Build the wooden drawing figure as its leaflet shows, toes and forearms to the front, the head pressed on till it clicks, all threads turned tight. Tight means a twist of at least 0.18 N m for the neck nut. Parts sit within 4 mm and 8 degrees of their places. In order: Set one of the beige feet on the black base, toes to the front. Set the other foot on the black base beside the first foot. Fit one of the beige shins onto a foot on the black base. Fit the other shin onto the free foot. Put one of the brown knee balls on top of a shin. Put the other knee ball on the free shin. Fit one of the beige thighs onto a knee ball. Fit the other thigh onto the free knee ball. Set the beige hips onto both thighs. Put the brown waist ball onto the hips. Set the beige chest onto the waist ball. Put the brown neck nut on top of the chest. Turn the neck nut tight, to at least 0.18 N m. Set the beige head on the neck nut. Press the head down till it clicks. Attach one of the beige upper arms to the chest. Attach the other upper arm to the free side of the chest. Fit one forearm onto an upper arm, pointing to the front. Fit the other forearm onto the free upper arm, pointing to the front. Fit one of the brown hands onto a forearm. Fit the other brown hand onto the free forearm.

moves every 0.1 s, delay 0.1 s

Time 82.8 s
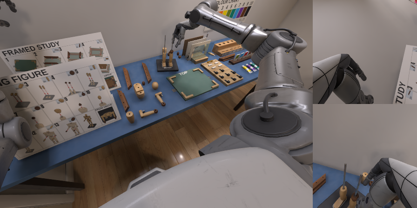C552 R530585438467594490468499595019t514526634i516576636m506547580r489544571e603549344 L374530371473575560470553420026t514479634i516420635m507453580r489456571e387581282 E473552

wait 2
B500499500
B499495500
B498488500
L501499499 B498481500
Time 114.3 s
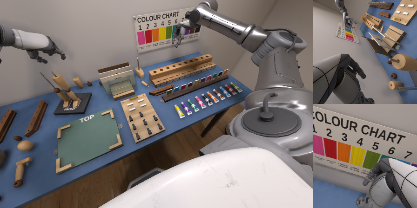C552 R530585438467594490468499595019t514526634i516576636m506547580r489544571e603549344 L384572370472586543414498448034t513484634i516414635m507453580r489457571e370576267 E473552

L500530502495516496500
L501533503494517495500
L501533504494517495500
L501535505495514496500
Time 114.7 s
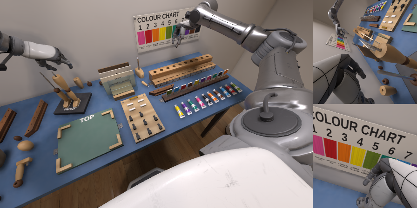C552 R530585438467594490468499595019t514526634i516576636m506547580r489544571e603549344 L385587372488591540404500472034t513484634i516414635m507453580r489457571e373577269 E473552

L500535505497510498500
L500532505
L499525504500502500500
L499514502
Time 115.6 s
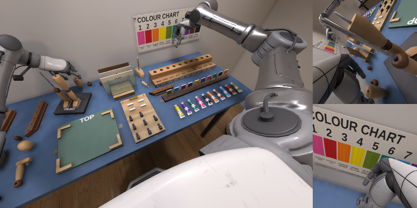C552 R530585438467594490468499595019t514526634i516576636m506547580r489544571e603549344 L385602375494592539402502481034t513484634i516414635m507453580r489457571e376580272 E473552

L499507502t500498500i500503500
L499515506t501496500i500505500
L499519507
L499517506t501497500
L499515505t500497500i500504500
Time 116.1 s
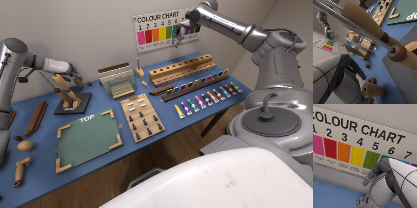C552 R530585438467594490468499595019t514526634i516576636m506547580r489544571e603549344 L385607377494592538402502481029t513481634i516419635m507453580r489457571e378581273 E473552

L499513504t500501500i500501500
L499508502t500501500
Lt500500501
Lt500499500i500499500
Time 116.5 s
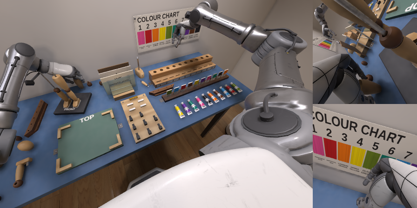C552 R530585438467594490468499595019t514526634i516576636m506547580r489544571e603549344 L385613379494592538402502481028t514480634i516420635m507453580r489457571e380581275 E473552

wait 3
L500499499
L501498499
hold
hold
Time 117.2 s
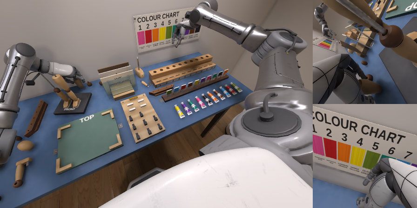C552 R530585438467594490468499595019t514526634i516576636m506547580r489544571e603549344 L385612379494592539402502481027t514479634i516419635m507453580r489457571e380582275 E473552

hold
Lt501497500i500503500
Lt501496500i500505500
Lt501496500
Lt501496500i500505500
Li500505500
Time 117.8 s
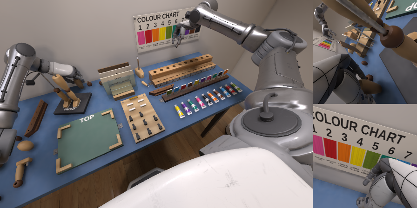C552 R530585438467594490468499595019t514526634i516576636m506547580r489544571e603549344 L385612379494592539402502481020t514475634i517424635m507453580r489457571e380582275 E473552

Lt501497500i500505500
Lt500498500i500503500
Lt501492498i501507498m500500498r500500498
Lt501487497i502512496m500500496r500500497
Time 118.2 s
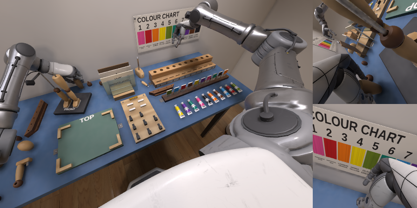C552 R530585438467594490468499595019t514526634i516576636m506547580r489544571e603549344 L385612379494592539402502481019t514475634i516426636m507453580r489457571e380582275 E473552

Lt501486497i502513496r500500497
L500493499t501486497i501513497m500500497r500500497
L500482498t501486497m500500497r500500497
L500471497500499500500t501486497m500500497r500500497
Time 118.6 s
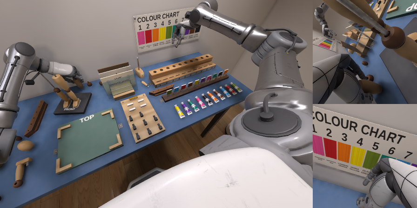C552 R530585438467594490468499595019t514526634i516576636m506547580r489544571e603549344 L385611379494592539402502481017t515473634i517428635m507453575r489457567e380581275 E473552

L499466494500497500500t501486497m500500497r500500497
L499464489500492500500t501486497m500500497r500499497
L499463483500486500500t501486497m500500497r500499497
L500463478500483500500t501486497m500500497
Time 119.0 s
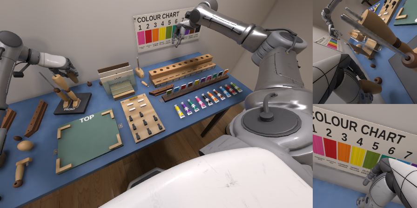C552 R530585438467594490468499595019t514526634i516576636m506547580r489544571e603549344 L385598377491592538404501473017t515473634i516428635m507453571r489456563e377578274 E473552

L499463476500481500500t501486497m500499497r500499498
L499463476500481499500t501486497
L500463477500481499500t501486497r500499499
L500464477500481500500t501486497r499498499
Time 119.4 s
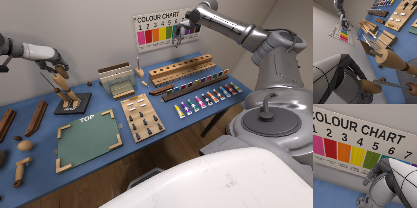C552 R530585438467594490468499595019t514526634i516576636m506547580r489544571e603549344 L384581366480592534416502446017t515473634i516428635m507452568r489455561e370579264 E473552

L499463476500481500500t501486497
L499463476500481500500t501486497
L499463476500481499500t500486497
L499463477500480499500t500486497
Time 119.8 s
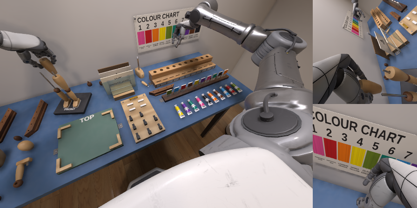C552 R530585438467594490468499595019t514526634i516576636m506547580r489544571e603549344 L384566357472592527434502425017t515473634i516428635m507452568r488453560e366574261 E473552

L499463477500481500500t500486497
L499468479499482500500t500486497
L499479482499485500500t500486497
L499494487500490500500t500486497
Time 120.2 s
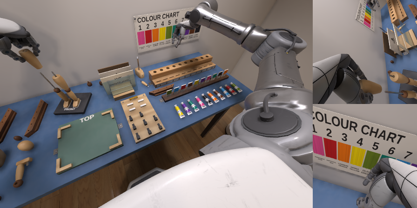C552 R530585438467594490468499595019t514526634i516576636m506547580r489544571e602549344 L383553349466592519455502411017t515473634i516428635m507452568r488453560e363568261 E473552

L499509493500495500500t500486496e502509499
L499514497t500486496
L500508499t500486497
Lt500486497
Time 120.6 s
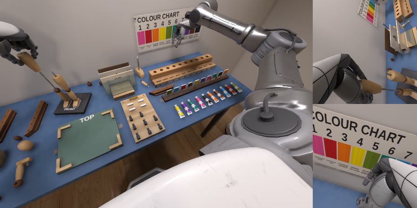C552 R530585438467594490468499595019t514526634i516576636m506547580r489544571e603549344 L383557347465592517459502409017t515473634i516428635m507452568r488453560e364571259 E473552

Lt500486497
Lt500486497
L499500499t500486497
L499502499499500500500t500486497
L499503499t500486497
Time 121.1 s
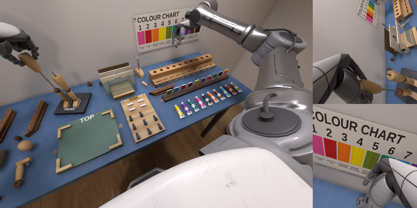C552 R530585438467594490468499595019t514526634i516576636m506547580r489544571e603549344 L383557347465592517459502409017t515473634i516428635m507452568r488453560e364571260 E473552

L500504499499500500500t500486496
L500504499t500486496
L500504498t500486496
L500503498t499486497
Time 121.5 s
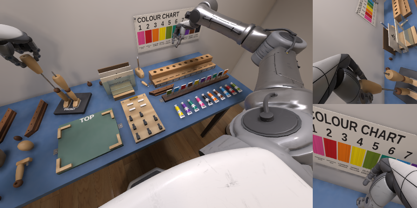C552 R530585438467594490468499595019t514526634i516576636m506547580r489544571e603549344 L383559347465592516459500409017t515473634i516428635m507452568r488453560e364572259 E473552

Lt499486497
Lt499486497
Lt499486497
Lt499486497
L499505499t499486497
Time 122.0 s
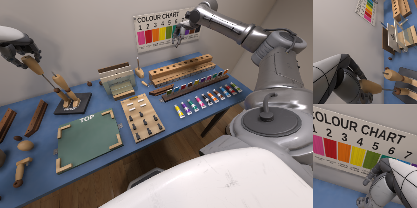C552 R530585438467594490468499595019t514526634i516576636m506547580r489544571e603549344 L383560347465592516459500409017t515473634i516428635m507452568r488453560e364572259 E473552

L499517499t499486497
L499527498t499486496
L499532498t499486496
L500533498t499486496
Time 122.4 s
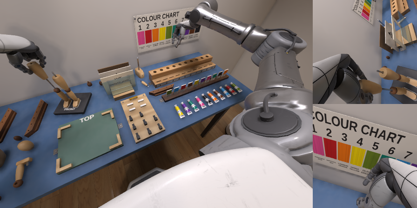C552 R530585438467594490468499595019t514526634i516576636m506547580r489544571e603549344 L383568347465592516459500409017t515473634i516428635m507452568r488453560e364576257 E473552

L500532499t499486497
L499527499t499486497
L499518499t499486497
L500511498t499486497
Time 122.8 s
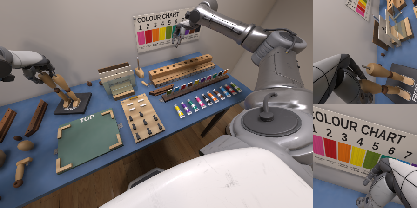C552 R530585438467594490468499595019t514526634i516576636m506547580r489544571e603549344 L383580347465592516459500409017t515473634i516428635m507452568r488453560e365585252 E473552

Lt499486497
L498502498500501499500t499486496
Lt499486496
L498500499t499486496
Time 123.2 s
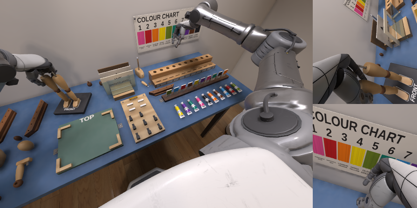C552 R530585438467594490468499595019t514526634i516576636m506547580r489544571e602549345 L383582347465592517458501409018t515473634i516428635m507451567r488453560e365586251 E473552

Lt499486497
R493499496500499500500t500502500i500497500 Lt499493499i501507499
R483500492499497501500t501506499i501493499m500500499r500500499 Lt500499500i500499500
R470501487499495502500t500502500i500497500m501500500r500499500 L499498498t500501500
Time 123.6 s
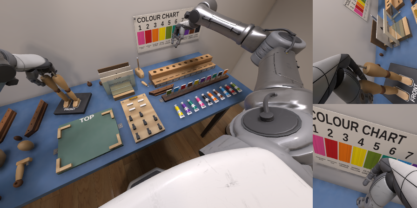C552 R527585437467594489466499594016t515528634i517573636m506547580r489544571e601549345 L383582347465592517458501409019t515474634i516427636m507451567r488453560e365586251 E473552

R458502482499493503500t500501500r500500501 L499496498i500499500
R451503479498492503500i499501500m500500501r500500501 L501491497t500501500
R450503478498492503500 L504484496i500499500
R450503478498492503500 L506477493500499499500t499504500i500495500
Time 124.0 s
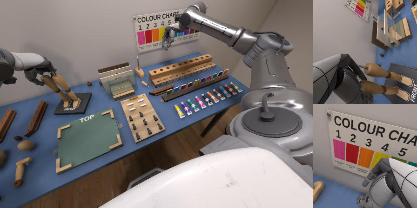C552 R509586430464592483457500590014t515529634i516572636m507547580r489543572e596553348 L384579347466593516458501409020t514475634i516426636m507452568r488453560e365585252 E473552

R450503478498491504500e476509512 L506470491500498497500i500494500m500501505r500502505
R450503479498491504500 L501470487499496493500m500502508r501503507
R450503479498491504500 L493474484498493488500m500502508r501503507
R455508480498493503500 L487479481498492484500m499500507r500501506
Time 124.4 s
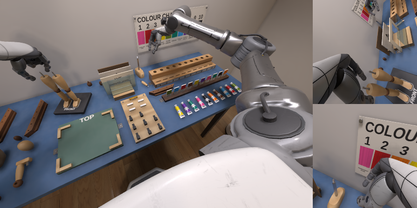C552 R488588421463589475446500584014t515529634i516572635m507547580r489543572e587556353 L385568342473595514463503407026t514479634i516420636m507454575r489456567e363579254 E473552

R464514482499495502500 L484481480497491483500e489489486
R475519486500497501500 L484481479497491483500r500500503e484482479
R486522491500498501500 L484480479497491484500m500500501e483479476
R494518495 L484481479497491483500m500500501e486483478
